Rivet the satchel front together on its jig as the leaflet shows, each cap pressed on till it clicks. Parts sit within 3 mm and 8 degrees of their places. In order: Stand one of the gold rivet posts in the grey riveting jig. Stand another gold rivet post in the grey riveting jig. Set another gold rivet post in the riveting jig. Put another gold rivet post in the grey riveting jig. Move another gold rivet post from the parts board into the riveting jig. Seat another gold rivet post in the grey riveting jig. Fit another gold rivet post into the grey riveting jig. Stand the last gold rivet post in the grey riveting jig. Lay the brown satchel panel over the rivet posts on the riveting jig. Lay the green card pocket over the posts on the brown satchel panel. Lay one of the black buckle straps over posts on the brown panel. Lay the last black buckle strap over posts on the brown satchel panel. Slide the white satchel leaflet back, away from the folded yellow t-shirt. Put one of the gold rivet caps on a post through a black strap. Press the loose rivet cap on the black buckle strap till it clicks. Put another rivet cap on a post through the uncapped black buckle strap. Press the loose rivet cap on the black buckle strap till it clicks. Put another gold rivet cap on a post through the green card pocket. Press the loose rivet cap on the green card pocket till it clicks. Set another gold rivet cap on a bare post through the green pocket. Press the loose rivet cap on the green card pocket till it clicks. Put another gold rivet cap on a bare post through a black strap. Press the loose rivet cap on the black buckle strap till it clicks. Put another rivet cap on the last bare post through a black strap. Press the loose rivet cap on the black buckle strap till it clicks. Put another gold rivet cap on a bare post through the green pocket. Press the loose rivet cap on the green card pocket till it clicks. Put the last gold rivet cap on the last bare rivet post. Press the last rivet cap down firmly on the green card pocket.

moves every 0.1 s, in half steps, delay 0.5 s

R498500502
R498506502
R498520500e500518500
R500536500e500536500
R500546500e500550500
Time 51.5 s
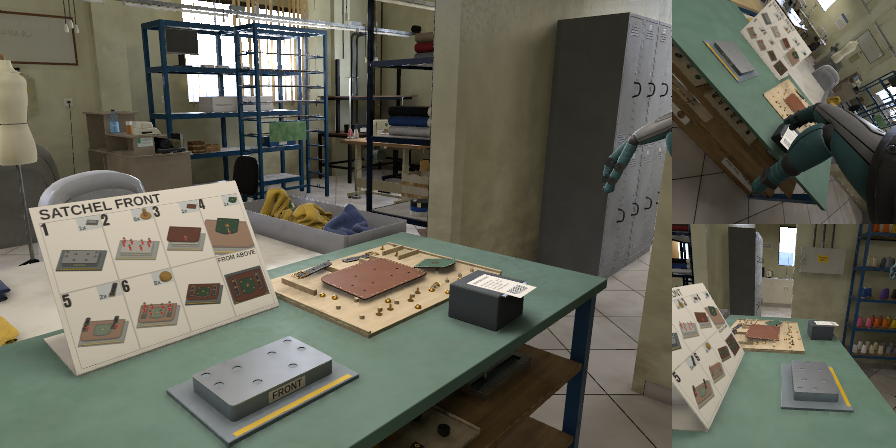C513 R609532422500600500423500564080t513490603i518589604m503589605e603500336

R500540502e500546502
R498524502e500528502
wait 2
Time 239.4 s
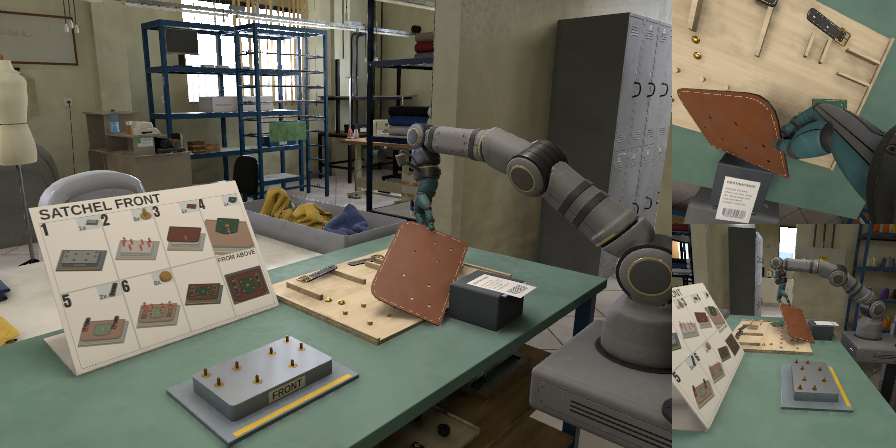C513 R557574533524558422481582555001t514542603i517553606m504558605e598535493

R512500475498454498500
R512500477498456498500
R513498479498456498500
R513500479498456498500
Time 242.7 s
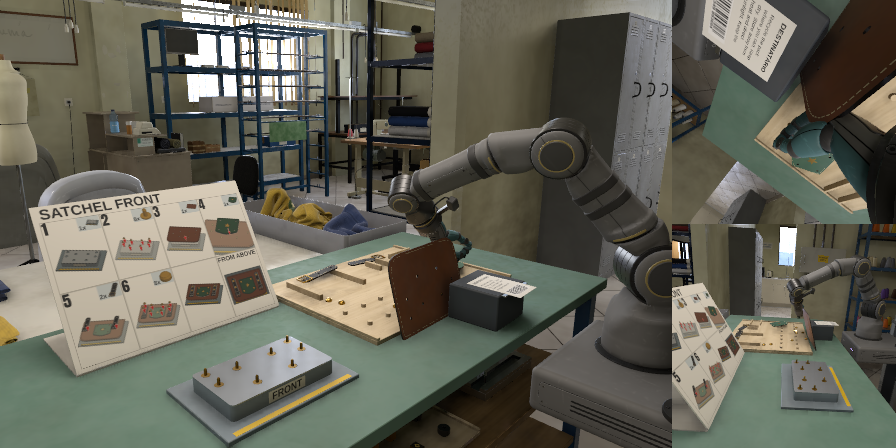C513 R576582530584513553492599489000t514543603i515550604m504557605e598523469

Rt504512494 B500531500
R493506492 B500537500
B500543500
B500548500
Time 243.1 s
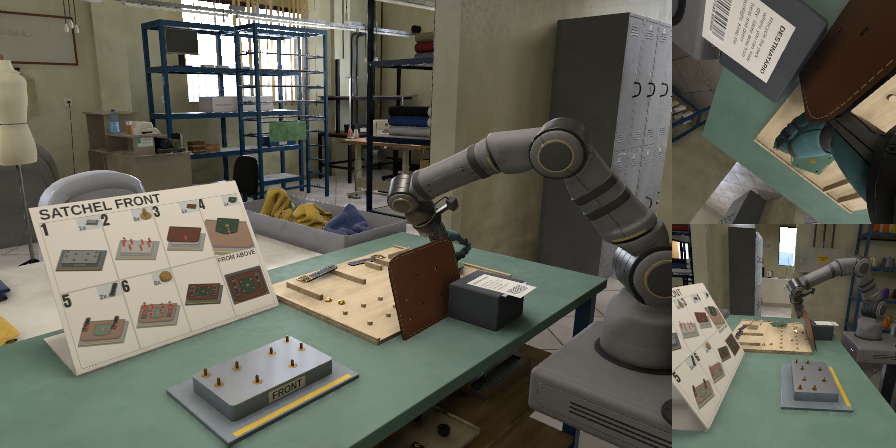C513 R576582529584513553492599489000t513543603i515550604m504557605e597523468

Rt501512495 B500554500
Rt500512495 B500559500
B500564500
B500567500
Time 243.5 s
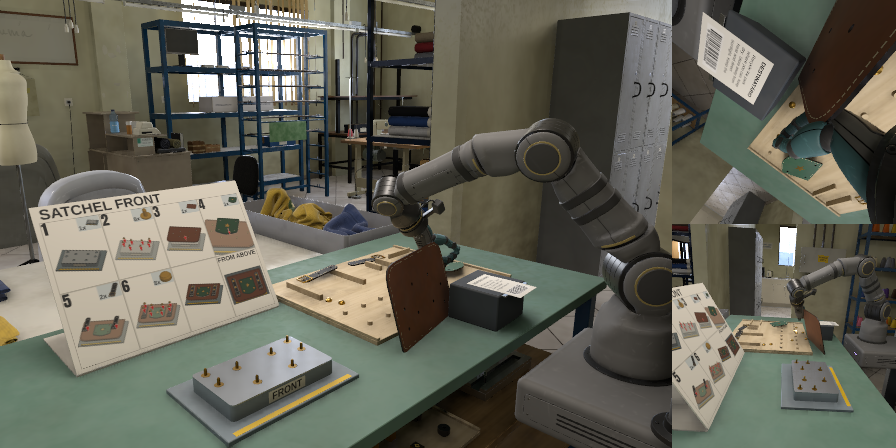C513 R566582520584514552491599488000t516543603i515549604m504557605e588523460

Rt501512495i502485494 B500570500
B500573500
B500575500
Rt501512494 B500576499
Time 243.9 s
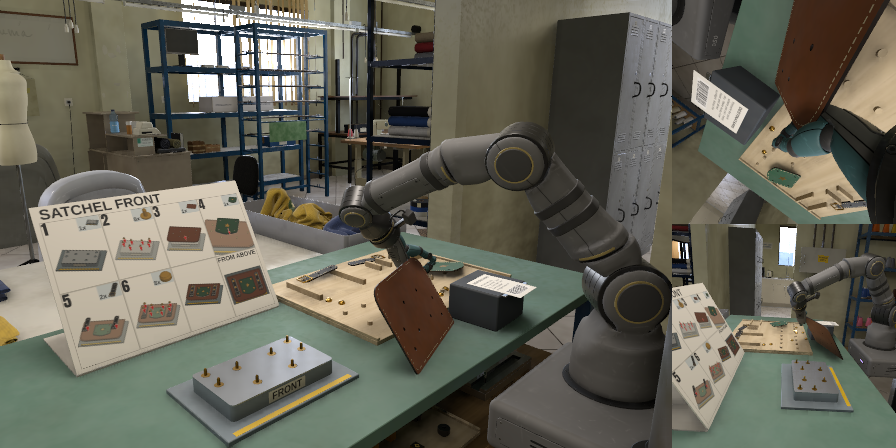C513 R549583503584511553493599490000t516543603i515550604m504557605e572523445

B500577499
B500577500
B500576500
B500575500
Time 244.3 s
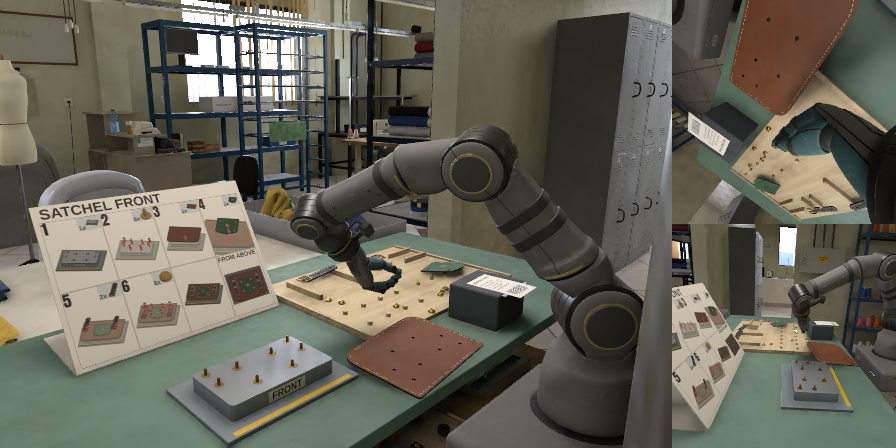C513 R528583483584511553493599490000t517543603i517550605m504557605e551523425

B500573500
B500570500
B500566500
B500563500
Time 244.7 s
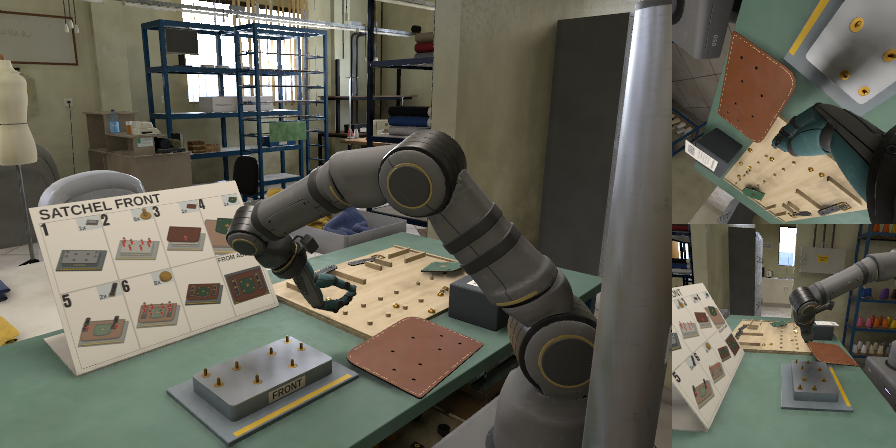C513 R505583461584511553493599490000t517543603i517550605m504557605e529523403

B500558500
B500553500
B500548500
B500543500
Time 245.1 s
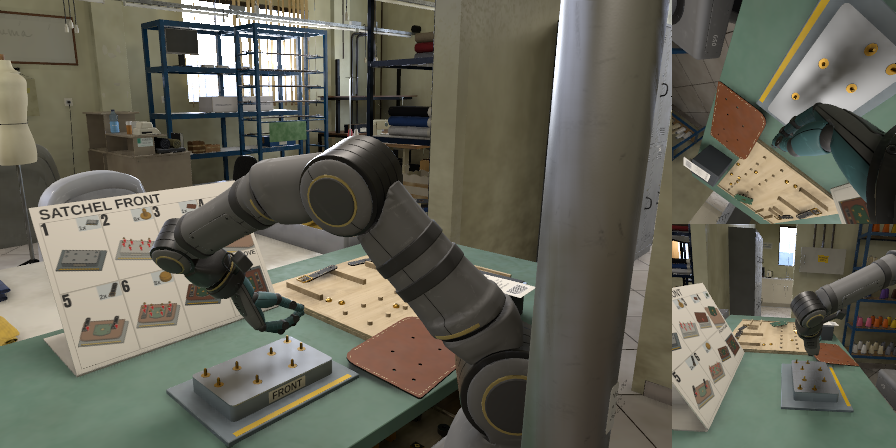C513 R484583440584511553493599490000t517543603i517550605m504557605e507523382

B500536500
B500529500
B500522500
B500516500
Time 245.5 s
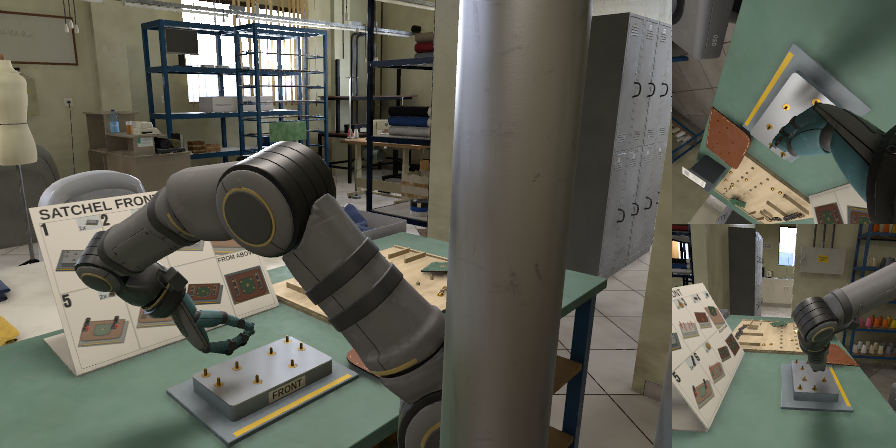C513 R467583424584511553493599490000t517543603i517550605m504557605e489523365

B500509500
hold
hold
hold
